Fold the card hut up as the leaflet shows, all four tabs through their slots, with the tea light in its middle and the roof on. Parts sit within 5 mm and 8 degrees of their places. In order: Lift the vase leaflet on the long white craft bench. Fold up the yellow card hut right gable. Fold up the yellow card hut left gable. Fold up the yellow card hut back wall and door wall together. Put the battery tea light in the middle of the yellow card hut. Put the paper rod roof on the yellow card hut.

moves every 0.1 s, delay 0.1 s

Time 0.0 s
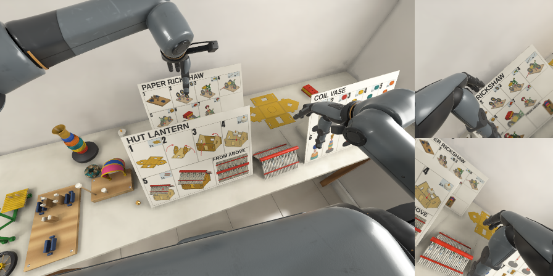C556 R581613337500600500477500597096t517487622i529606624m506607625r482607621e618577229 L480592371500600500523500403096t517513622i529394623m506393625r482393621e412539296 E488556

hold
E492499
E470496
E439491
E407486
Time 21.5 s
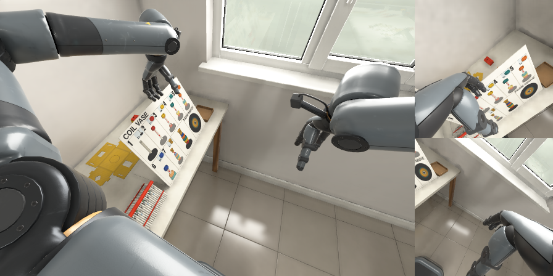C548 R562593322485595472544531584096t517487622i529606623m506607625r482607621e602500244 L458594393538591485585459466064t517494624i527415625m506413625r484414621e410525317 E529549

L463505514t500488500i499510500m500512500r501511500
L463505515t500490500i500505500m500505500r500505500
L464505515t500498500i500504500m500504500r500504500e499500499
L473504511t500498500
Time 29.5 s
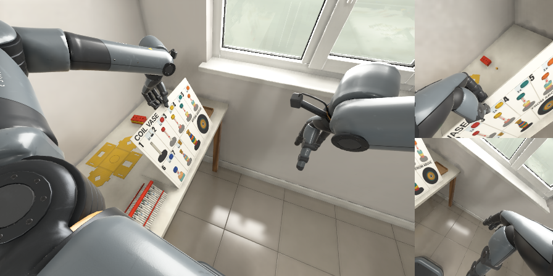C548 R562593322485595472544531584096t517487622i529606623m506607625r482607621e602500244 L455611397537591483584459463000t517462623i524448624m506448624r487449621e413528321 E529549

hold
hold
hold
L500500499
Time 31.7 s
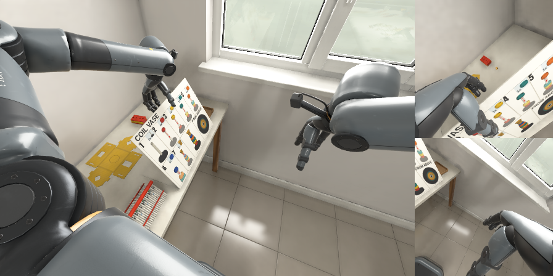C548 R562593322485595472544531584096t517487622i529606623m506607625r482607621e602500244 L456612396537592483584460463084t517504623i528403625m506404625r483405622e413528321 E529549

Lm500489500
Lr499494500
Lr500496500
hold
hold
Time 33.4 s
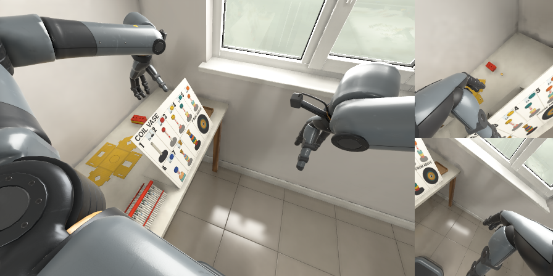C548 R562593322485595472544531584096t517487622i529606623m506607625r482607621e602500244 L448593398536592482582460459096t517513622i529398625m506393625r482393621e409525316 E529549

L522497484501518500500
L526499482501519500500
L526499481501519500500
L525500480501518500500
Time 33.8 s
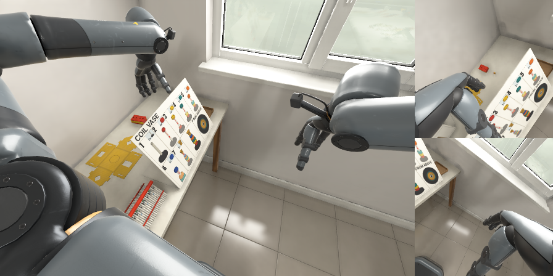C548 R562593322485595472544531584096t517487622i529606623m506607625r482607621e602500244 L457593391530592475569461439096t517513622i529398625m506393625r482393621e407525313 E529549

L525500481501518500500
L525499481501519500500e500496498
L525499481501519500500
L526499481501519500500
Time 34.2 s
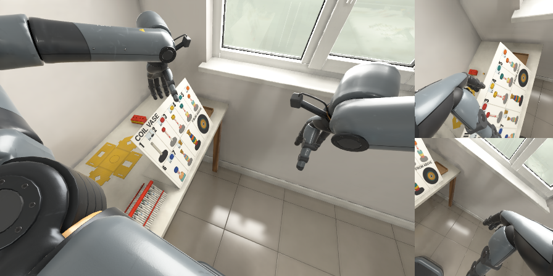C548 R562593322485595472544531584096t517487622i529606623m506607625r482607621e602500244 L468593383521593470549463421096t517513622i529398625m506393625r482393621e406524312 E529549

L525500481500518500500
L525500481500518500500
L526499481501519500500
L526499481501519500500
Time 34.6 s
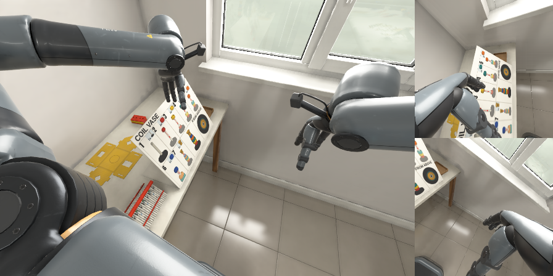C548 R562593322485595472544531584096t517487622i529606623m506607625r482607621e602500244 L479592374511593466525464410096t517513622i529398625m506393625r482393621e407524313 E529549

L526500481501518500500
L525499481501518500500
L525499481501518500500
L525500480500519500500
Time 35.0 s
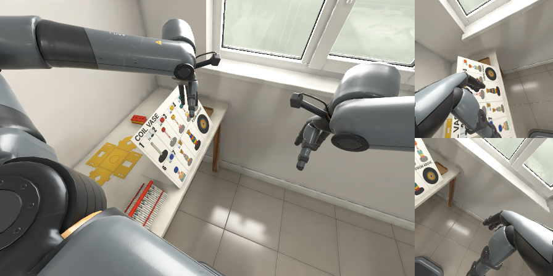C548 R562593322485595472544531584096t517487622i529606623m506607625r482607621e602500244 L490592366501594466499466406096t517513622i529398625m506393625r482393621e409523315 E529549

L525500480500519500500e509495506
L525499480501518500500e510494506
L526499480501518500500
L526499480501519500500
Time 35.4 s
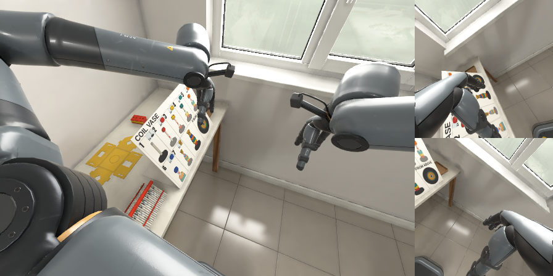C548 R562593322485595472544531584096t517487622i529606623m506607625r482607621e602500244 L501592357491594469473467410096t517513622i529398625m506393625r482393621e413521318 E529549

L525499480501519499500
L524500481501518500500
L521500483501516500500
L515499488500511500500
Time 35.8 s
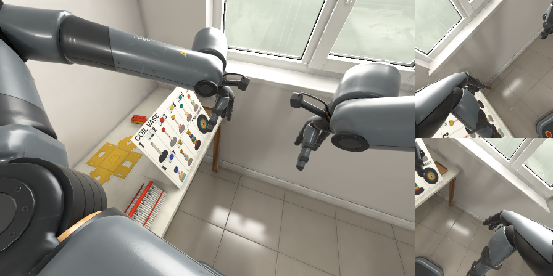C548 R562593322485595472544531584096t517487622i529606623m506607625r482607621e602500244 L512592349482595474447469421096t517513622i529398625m506393625r482393621e419521322 E529549

L509500493500506500500
L504500497
hold
hold
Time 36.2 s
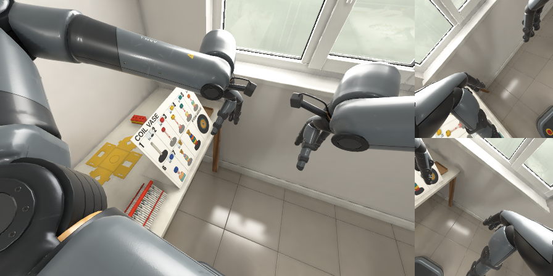C548 R562593322485595472544531584096t517487622i529606623m506607625r482607621e602500244 L513592347481595475445469423096t517513622i529398625m506393625r482393621e420521323 E529549

hold
hold
hold
hold
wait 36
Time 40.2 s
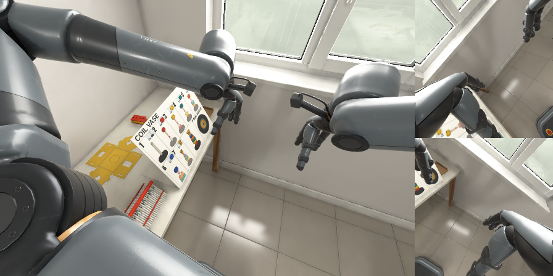C548 R562593322485595472544531584096t517487622i529606623m506607625r482607621e602500244 L513592348481595475445469423096t517513622i529396624m506393625r482393621e420521323 E529549

hold
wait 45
B504500501
B512500502
B522500502
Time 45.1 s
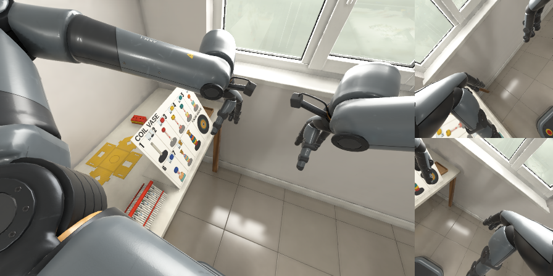C548 R562593322486595473544531584096t517487622i529606623m506607625r482607621e602500244 L514591348482595475445469423096t517513622i529396624m506393625r482393621e420521323 E529549

B531500502
B539500503
B546500504
B552500505
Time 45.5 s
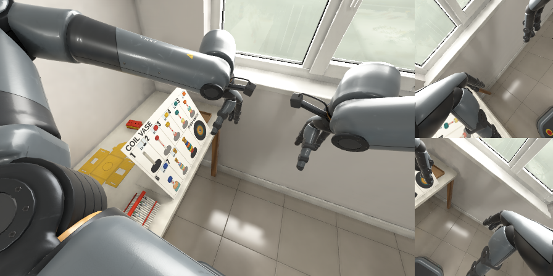C548 R562593322485595473544531584096t517487622i529606623m506607625r482607621e601500241 L513592348481595475445469423096t517513622i529396624m506393625r482393621e419521321 E529549

B557500506
B561500507
B564500507
B566500507
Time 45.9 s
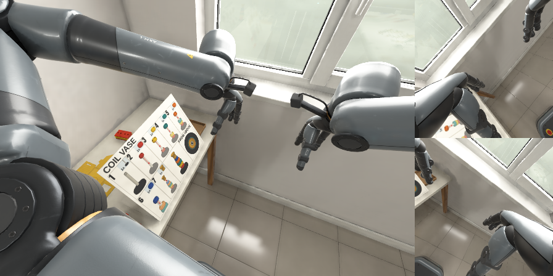C548 R562593322485595473544531584096t517487622i529606623m506607625r482607621e602500244 L513592348481595475445469423096t517513622i529396624m506393625r482393621e420521323 E529549

B566500508
B564501508
B561501507
B557500505
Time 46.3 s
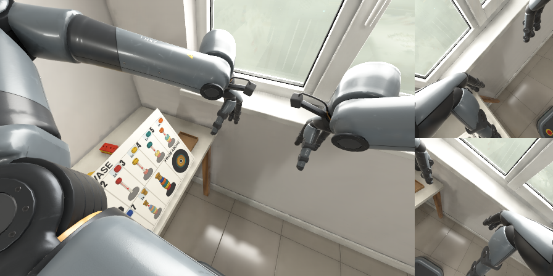C549 R562593322485595472544531584096t517487622i529606623m506607625r482607621e602500243 L513592347481595475445469423096t517513622i529396624m506393625r482393621e420521322 E529549

B552500504
B546500505
L500499498 B538500505
B530500503
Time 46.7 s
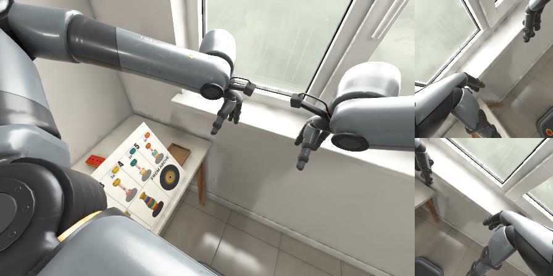C549 R562593322485595472544532584096t517487622i529606623m506607625r482607621e601500241 L513592347481595475445468423096t517513622i529396624m506393625r482393621e419520321 E529549

B522500503
B512500502
B504500501
B501500504
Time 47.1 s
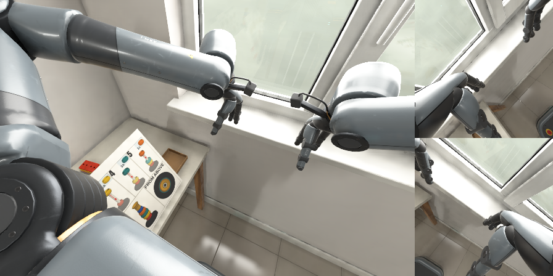C549 R562593322485595472544532584096t517487622i529606623m506607625r482607621e602500243 L513592347481595475445469423096t517513622i529396624m506393625r482393621e420520322 E529549

B502500510
B504500518
B506500524
L499501503 B508500530
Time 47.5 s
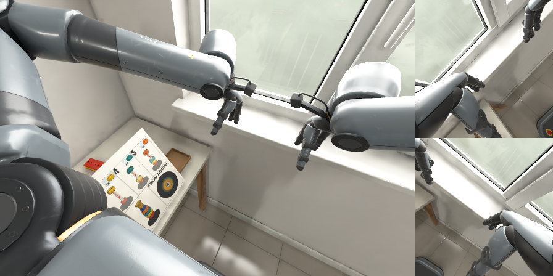C548 R562593322485595473544531584096t517487622i529606623m506607625r482607621e602500244 L513592347481595475445469423096t517513622i529396624m506393625r482393621e420521323 E529549

R499500501 B510500535
B511500540
B512501545
B514501551
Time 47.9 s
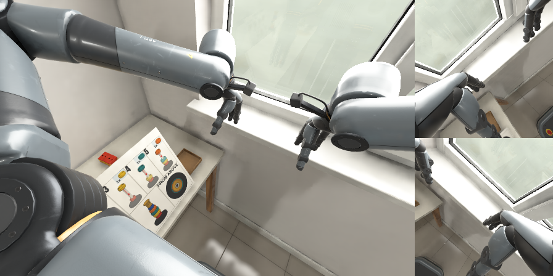C548 R562593322485595473544531584096t517487622i529606623m506607625r482607621e602500244 L513592348481595475445469423096t517513622i529396624m506393625r482393621e420521323 E529549

R499500501 B515501555
B516501559
B517501563
L499500500 B519501568
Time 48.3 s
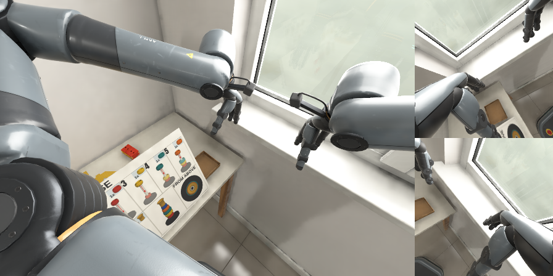C548 R562593322485595472544531584096t517487622i529606623m506607625r482607621e602500244 L513592347481595475445469423096t517513622i529396624m506393625r482393621e420521323 E529549

B520501572
B520502574
L499500500 B521502577
R499500500 B522502579
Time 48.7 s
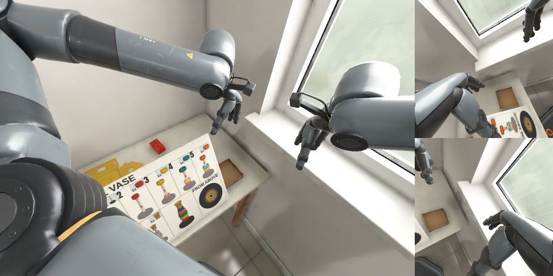C548 R562593322485595472544531584096t517487622i529606623m506607625r482607621e602500244 L513592348481595475445469423096t517513622i529396624m506393625r482393621e420521323 E529549

B522502581
B522502583
L499500500 B523502583
B523502584
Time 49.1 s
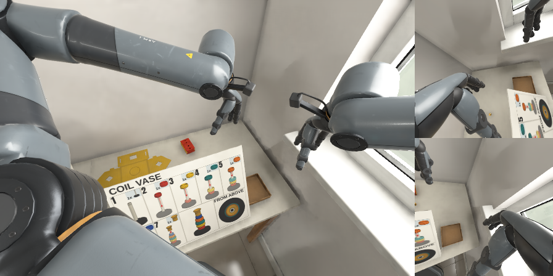C548 R562593322485595472544531584096t517487622i529606623m506607625r482607621e602500244 L513592348481595475445469423096t517513622i529396624m506393625r482393621e420521323 E529549

B523502583
B523502583
B522502582
B522502582
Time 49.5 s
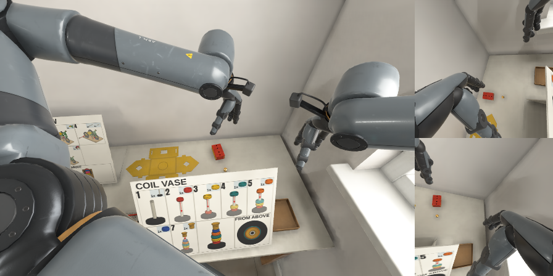C548 R562593322485595472544531584096t517487622i529606623m506607625r482607621e602500244 L513592348481595475445469423096t517513622i529396624m506393625r482393621e419521322 E529549

B522502579
B521502577
B521502576
B520502573
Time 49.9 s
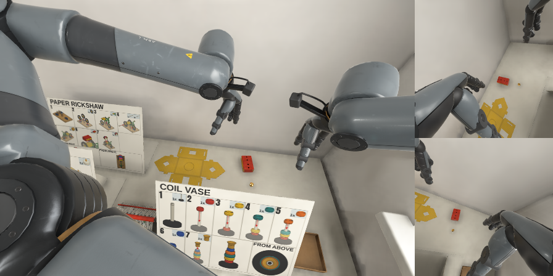C548 R562593322485595472544531584096t517487622i529606623m506607625r482607621e602500240 L513592348481595475445469423096t517513622i529396624m506393625r482393621e422521324 E529549

B519502568
B518502565
L500499499 B516502561
B515502557
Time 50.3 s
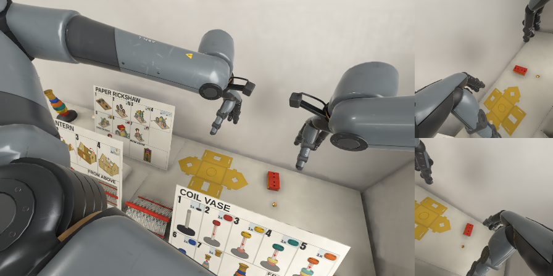C549 R562593322485595472544531584096t517487622i529606623m506607625r482607621e602500244 L513592347481595475445469423096t517513622i529396624m506393625r482393621e420521322 E529549

B514502552
B513502547
L501500500 B511502541
R501500499 B510501537
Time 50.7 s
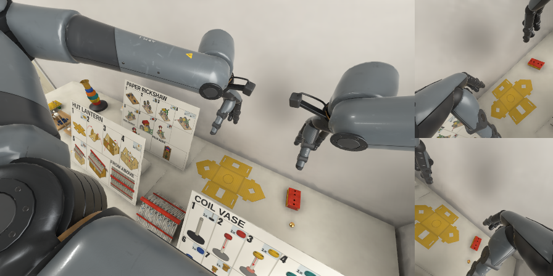C549 R562593322485595472544531584096t517487622i529606623m506607625r482607621e602500242 L513592348481595475445469423096t517513622i529396624m506393625r482393621e421521323 E529549

B509501531
B507501526
B505501521
B503501515
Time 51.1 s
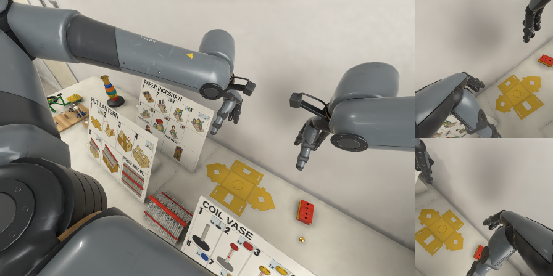C549 R562593322485595472544531584096t517487622i529606623m506607625r482607621e602500244 L513592348481595475445469423096t517513622i529396624m506393625r482393621e420521323 E529549

R501499499 L501499498 B502501510
hold
hold
hold
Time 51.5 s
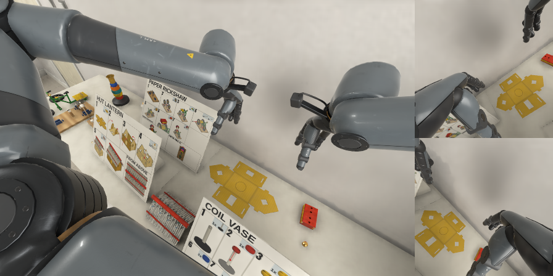C548 R562593322485595472544531584096t517487622i529606623m506607625r482607621e602500244 L513592347481595475445469423096t517513622i529396624m506393625r482393621e420521323 E529549

L500500500
hold
hold
hold
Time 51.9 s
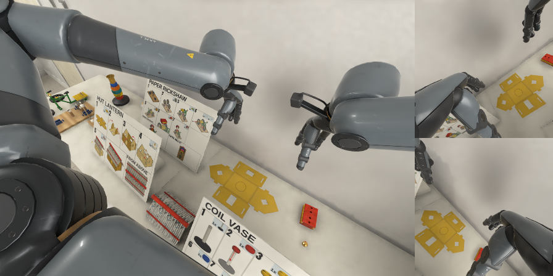C548 R562593322485595472544531584096t517487622i529606623m506607625r482607621e602500244 L513592347481595475445469423096t517513622i529396624m506393625r482393621e420521323 E529549

hold
B500500500
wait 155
Lt500502500i501491497m500507500r501506500
Lt501511495i501493497m500517501r501514503
Lt501511495i501492496m500517501r502516503
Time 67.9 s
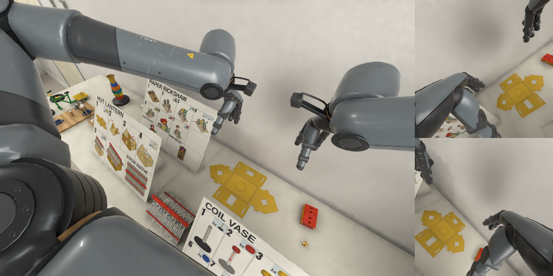C548 R562593322485595472544531584096t517487622i529606623m506607625r482607621e602500244 L513592347481595475445469423096t517515621i529392623m506396625r482396621e420521323 E529549

Li501489494m500513502r502516502
Li501488493m500516498r501516500
Li501488493m500516498r501516499
Lt500501500m500516497r501516498
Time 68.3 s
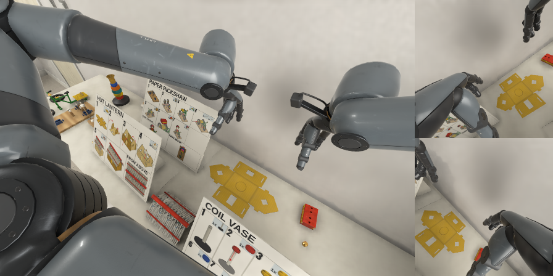C548 R562593322485595472544531584096t517487622i529606623m506607625r482607621e602500244 L513592347481595475445469423096t518524617i531379616m506417625r484417623e420521323 E529549

Lm500515496r501516497
Lm500515495r501515496
Lm500514494r501515495
Lm500514493r501514494
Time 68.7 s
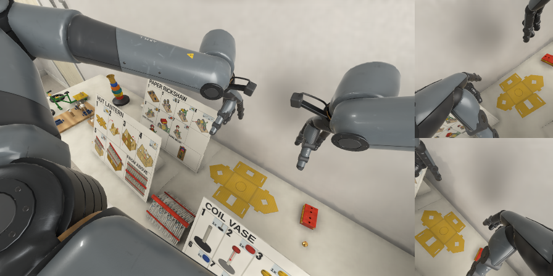C548 R562593322485595472544531584096t517487622i529606623m506607625r482607621e602500244 L513592347481595475445469423096t518524617i531374613m506436620r486436620e420521323 E529549

Lm500513492r501514493
R501499499 L501503499m500512492r501513493
R506498496 L506519497502500499500m500511491r501512492
R512496494 L511537495503499497500m500511490r501512491
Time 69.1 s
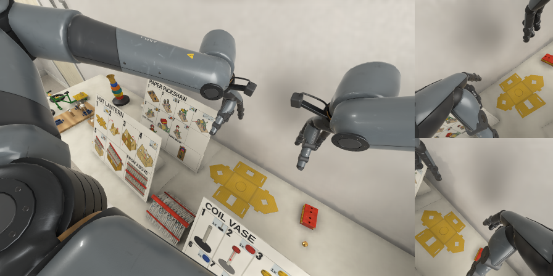C548 R563593322485595472544531584096t517487622i529606623m506607625r482607621e603500243 L514593347482595476445469422094t518524617i531374613m506452611r487454612e421522324 E529549

R514495492 L513545494504499497500m500510490r501511491
R515494492 L514546494504499496500m500509490r501510490
R515494492 L514546493504499496500m500508489r501509489e516520514
R514495492 L513547493504498496500m500507489r501508489e518523514
